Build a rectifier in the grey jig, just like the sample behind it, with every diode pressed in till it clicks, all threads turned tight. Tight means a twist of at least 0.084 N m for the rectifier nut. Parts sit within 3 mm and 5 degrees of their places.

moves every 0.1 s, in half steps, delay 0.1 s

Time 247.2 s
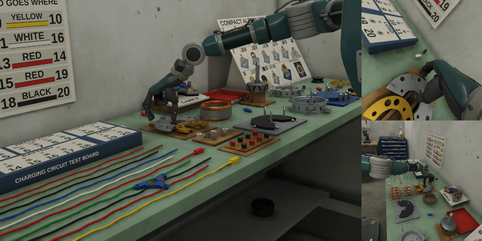C515 R482585571499600500403499526056t516511625i524582625m506582625r490540566l478539559e585515549

hold
hold
Rt499502500i500497500m500497500
Rt499505500i500495500m500495500
Ri500495500
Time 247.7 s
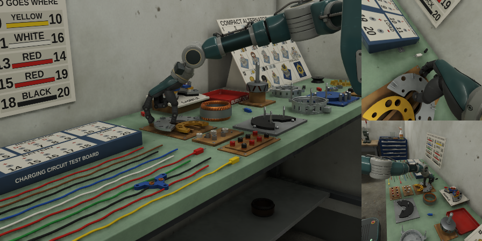C515 R482587571499600500403499526054t515512625i524580625m506581625r490540566l478539559e584516548

Rt500504500i500495500m500495500
Rt500504500i500495500m500495500
Rt500504500i500495500m500495500
Rt500504500i500499500m501500500
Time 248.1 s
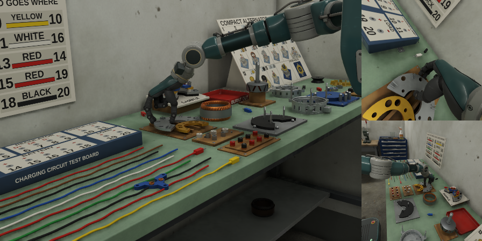C515 R482587571499600500403499526043t515517625i524574625m506575625r490540566l478539559e584516548

Rt501507499i500497500m500497499r500500499
Rr500500498l501500499
Rt501508499i499495499m500495499r500500497l501500498
Ri499495499
Rt500506499
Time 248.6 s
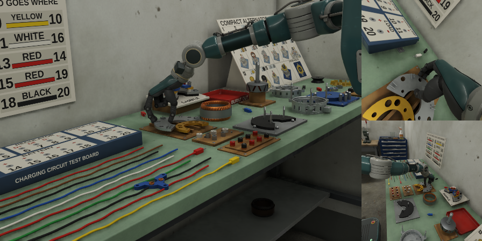C515 R482586571499600500403499526034t515522624i523571625m507572625r490540564l479539558e584516548

R502504496t500505499i500497500m500496500l500500499
Rt500506499i500497500r500501499
Rt500508499m500495499
Rt500509498i500497499r500501499l500500499
Rt500510498m499494498r500500499
Rt501511498i500496499
Rt501512497m500493498r500500499
Rt501513497i499495499l500501499
Rt501515497m500492498r500501499
R502502496
Rt501517496i499494499m500491497r499500499
Rt501518495i499493498m500490497l501500499
hold
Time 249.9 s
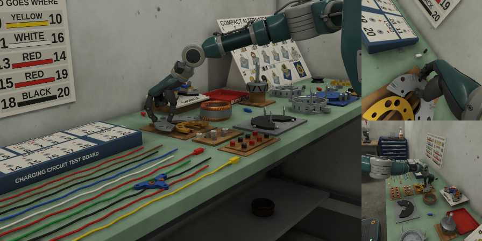C515 R482586571499600500403499526032t515523624i523569625m506572625r490541560l479540554e584516548

Rt502520494i499492498m499489496r500500499
Rt502521494i499491498l500500499
R502500498t502522494m500488496r500501499
Rt502524493i499490498r500501499
hold
Rt503526492i499489497m499487495r500500499
R502498496
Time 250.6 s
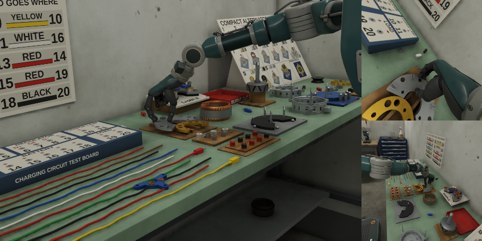C515 R482586571499600500403499526032t514523624i524568625m507572625r490542559l478540554e584516549

R502494496t503528491i498488497m499486495l500501499
R502482496t503529490i498488496m499485495r500501499
R500466496
R500444496t504531489i499487496m500484494r500501499l501500499
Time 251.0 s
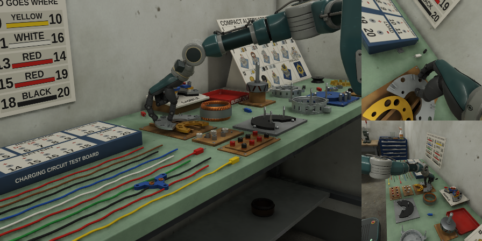C515 R482584571499600500403499526031t514523624i523568625m506572625r490542558l478541553e585515549

R502426496e506460506
R514410497t505533488i498486496m500483494r500500499
R532408498t505534487i498485495m499482493
R562430497
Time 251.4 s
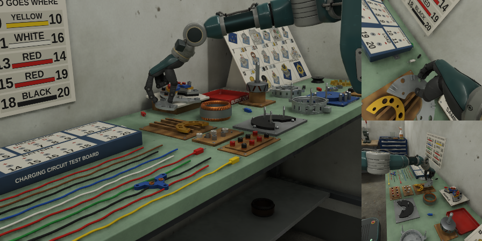C515 R484568571499600500403499526031t514524624i524568625m507572625r490543557l479541552e588507551

R588460497t505535486r500500499l500500499
R602484497e595480525
R604494497
R604498497
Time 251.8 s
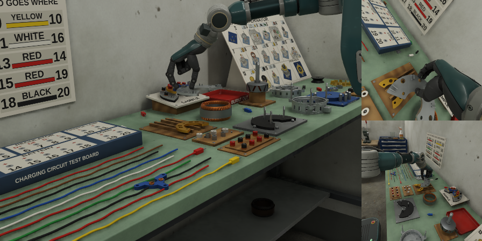C515 R503561571498600501403498526031t513524624i524568625m507572625r490542556l478541551e606500557

R604498497
R604500497498498498500
R604498497
R604498497e601500487
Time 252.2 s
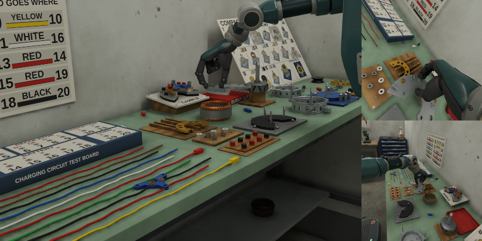C515 R528561571499600500403499525031t513524624i524568625m507572625r490542556l478541551e634501558

R604500497
R600506497
R594518497
R574538498
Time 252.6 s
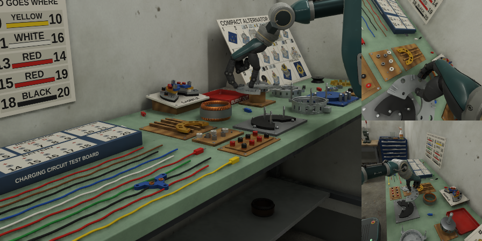C515 R549563571499600500403499525031t513524624i524568625m507572625r490542556l478541551e654503553

R548554498
R522552497
R506538496500500498500
R502520496
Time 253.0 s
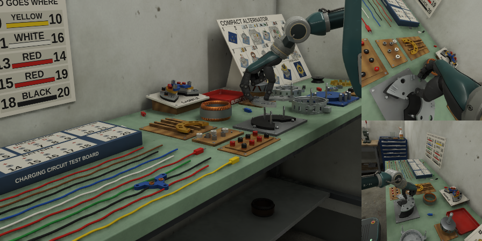C515 R556573571499600500403499525031t513524624i524568625m507572625r490542556l478541551e658506551

hold
hold
R500496498
R500496498500502500500
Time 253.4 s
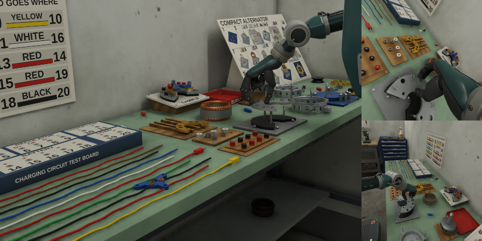C515 R556574570499600500403499525031t513524624i524568625m507572625r490542556l478541551e658506551

R498498498502506500500
R498502498504512498500
R498502496506514498500
R498502496506514498500
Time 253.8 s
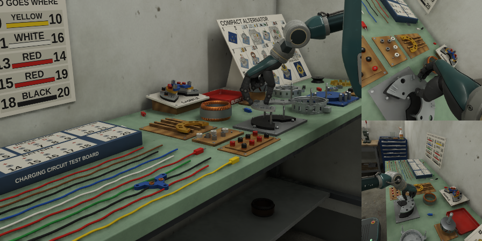C515 R556575571500600501405500531031t513524624i524568625m507572625r490542556l478541551e658506551

hold
R498502496
hold
R500500494
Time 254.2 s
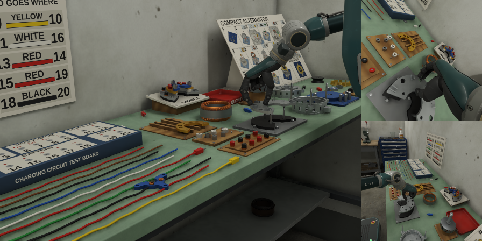C515 R555576571501600503406500535031t513524624i524568625m507572625r490542556l478541551e657506551

R502498496500502500500
R504498496500504500500
R502498498500500500500
R502498498500496500500
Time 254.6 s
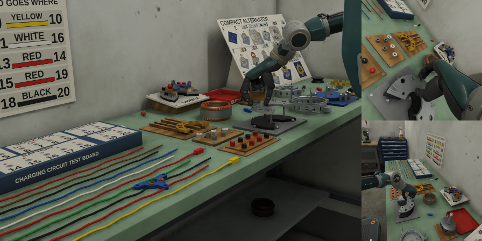C515 R556576571500600503407499537031t513524624i524568625m507572625r490542556l478541551e658507551

hold
R500498498
R498498500500502500500
R496498498500504500500
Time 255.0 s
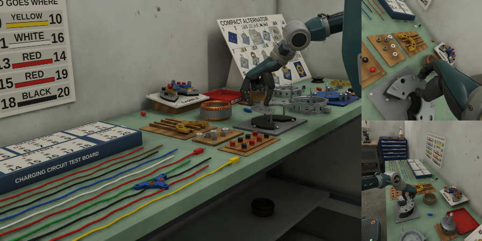C515 R556576571500600503406499535031t513524624i524568625m507572625r490542556l478541551e658507551

hold
R500500492502498500500
R502500492502496500500e500496502
Re502494500
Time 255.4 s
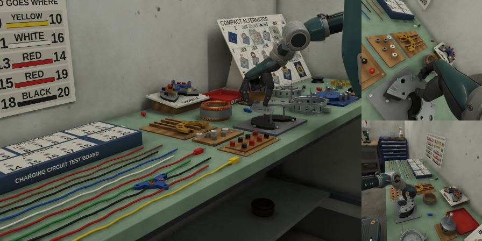C515 R556576570500600503406499535031t513524624i524568625m507572625r490542556l478541551e657506551

R502498498500502500500
R502498500500504500500
R500498500500502500500
R500498498500498500500
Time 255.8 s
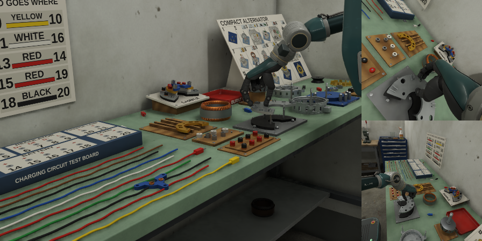C515 R556576571500600503407499537031t513524624i524568625m507572625r490542556l478541551e658506551

hold
R500500496
hold
hold
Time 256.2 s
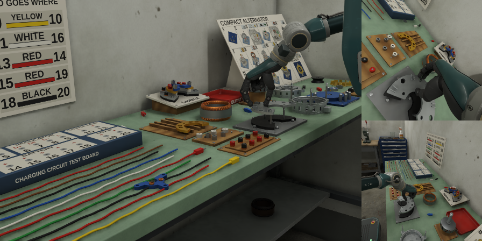C515 R556576571500600503407499536031t513524624i524568625m507572625r490542556l478541551e658506551

hold
hold
hold
R498496496
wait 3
R500504498
R500512498
R500514496
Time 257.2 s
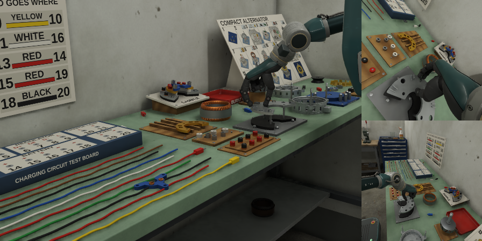C515 R556577571500600503407499536031t513524624i524568625m507572625r490542556l478541551e657506551

R500512496
hold
R500502498
hold
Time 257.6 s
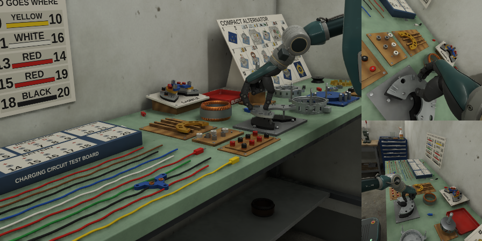C515 R556579571500600503407499536031t513524624i524568625m507572625r490542556l478541551e657507552

hold
R502500496
R504498496
R502498498500498500500
R502498498500496500500
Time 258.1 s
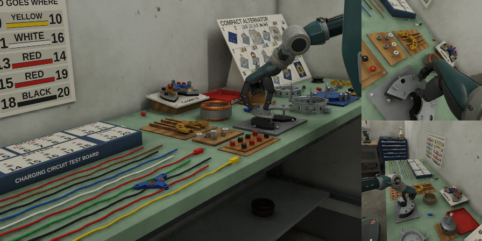C515 R556579571501600503407500536031t513524624i524568625m507572625r490542556l478541551e657507552

R498498500502500502500
R498498502502504502500
R496498500500506500500
R494500498
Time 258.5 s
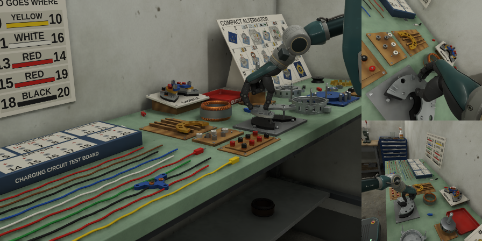C515 R556579571500600503407499537031t513524624i524568625m507572625r490542556l478541551e656507552

R496500494500500500500
R498498492502494502500
R499498490502492502500
R502500492
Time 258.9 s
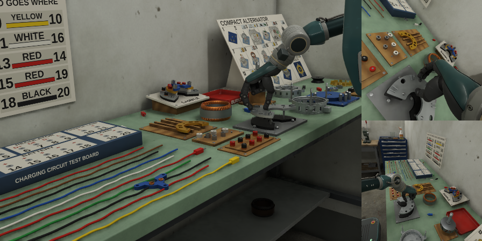C515 R555579570500600503406499535031t513524624i524568625m507572625r490542556l478541551e657507552

R504500496500502500500
R504500502500508500500
hold
R500498502
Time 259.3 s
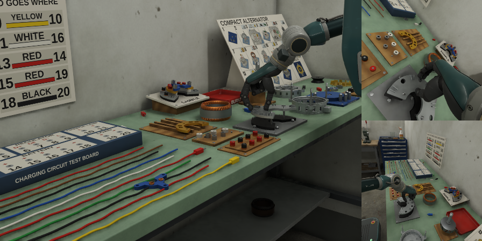C515 R556579571501600503407499537031t513524624i524568625m507572625r490542556l478541551e657507552

R498496500500496500500
R496496498500492500500
R496498496500496500500
R498498494502502500500
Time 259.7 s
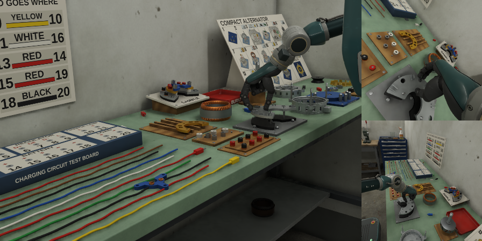C515 R556579571500600503406500534031t514524624i524568625m507571625r490542556l478541551e657507552

hold
hold
hold
R500508498
R500518496
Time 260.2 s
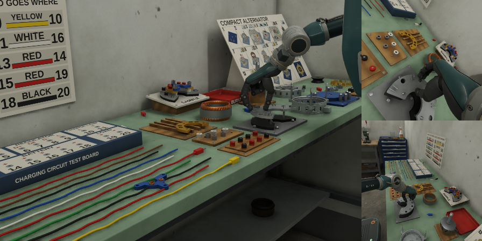C515 R556579571501600503407499536031t513524624i524568625m507572625r490542556l478541551e657507552

R500524496
R500522496
R500520496
R500514498
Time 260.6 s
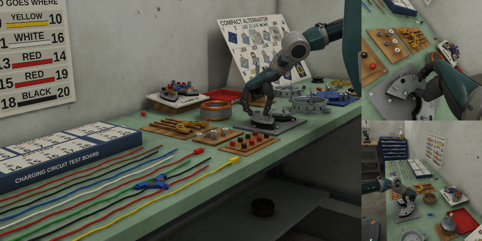C515 R555584571501600503407500536031t513524624i524568625m507572625r490542556l478541551e655508552

R500508498
hold
hold
Rt505531489i498487496m499484494l500500501
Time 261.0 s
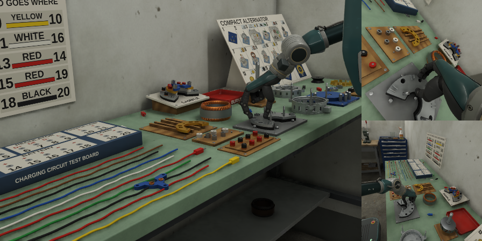C515 R555586571500600503407499536031t513524624i524567625m507571625r490542556l478541551e655509552

Rt503516495i499497499m499494497r500498502l500500503
Rt502497500i499509501m500505500r500498507l501498507
Rt502490500i500513501m500509500r500498508l500499505
Rt502488501i500514501m500510501
R500502496t501488500m500506500r500501503l500500502
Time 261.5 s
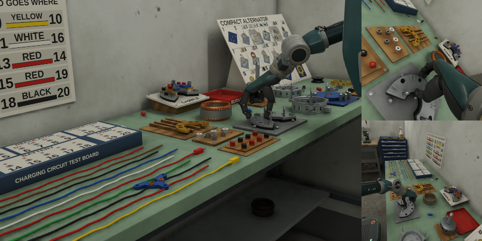C515 R555586571500600503407499536047t515517624i524579626m506579625r490540564l478540557e655509552

Rt501492500i500502500m500501500r500500502
Rt500499500i500499500
Rt500502500
Rl500499501
hold
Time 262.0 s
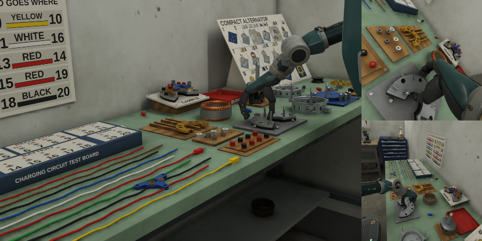C515 R555586571501600503407499536053t516512624i524580626m506580625r490540566l478539559e655509552

hold
R500482496t499501500l501500500
R500462496t499503500i500497500m500497500
R500442492t500508500i500492500m500492500e516482495
R501434482498498500500t500512500i500488500m500488500
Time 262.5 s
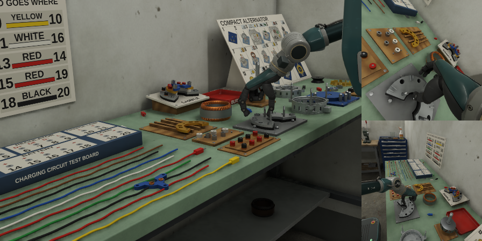C515 R555583571500600503407499536052t515513624i524580626m506580625r490540566l479539559e656508552

R501452450498488500500t500511500i500488500m500488500
R500478416498478500500t500509500i500494500m500495500
R499492400498474500500t500502500i500496500m500497500
R501498398498474500500t500503500
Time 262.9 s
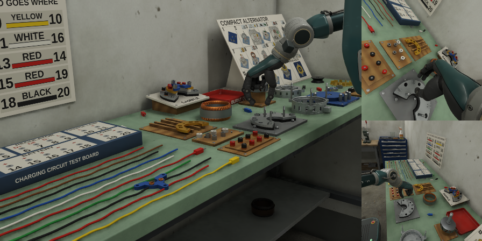C515 R555573558500600502403499525025t515526624i524567626m506567625r490540566l479539559e659506550

R501504398498472500500t500505499i500495499m500496499r500500499
R501510402496474500500t500501500i500500499m500499500r499500500
R500526420498480500500t500500501i500501500e486502507
R501542440498486498500t500499500
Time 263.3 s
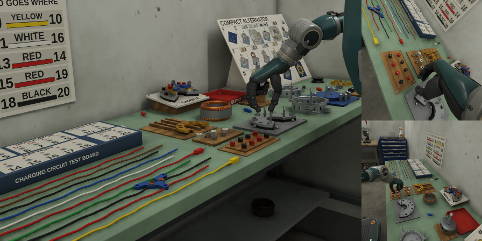C515 R555574538499600501400499507020t515529624i524564625m506564625r490540566l479539559e658507551

R500544466498492500500
R501536484
R502518496r501500500
R500504496
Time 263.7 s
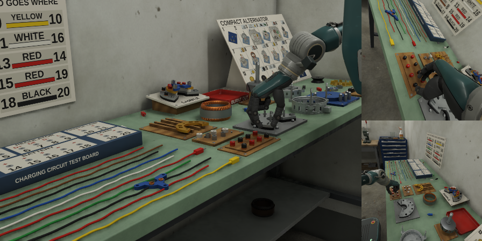C515 R556583532500600500400500502022t515529624i524565626m506565625r490540566l479539559e656509552

R500500496
hold
R500502498
R500510498
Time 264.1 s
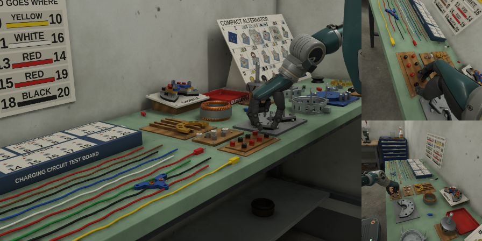C515 R556583532500600500400500502022t515529624i524565626m506565625r491540566l479539559e655509552

R502520498
R502526500
R500524498
R500514498
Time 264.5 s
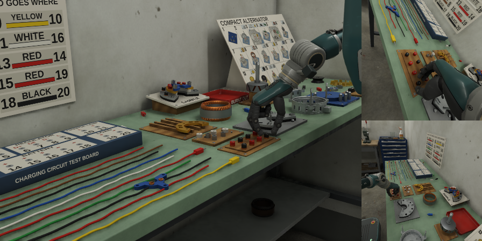C515 R556588532500600500400500502022t515529624i524565626m506565625r491540566l479539559e655510552

hold
hold
R500498496t500501501i500497500m500497500
Rt500503501i500495500m500495500
Rt500504500i500494500m500495500
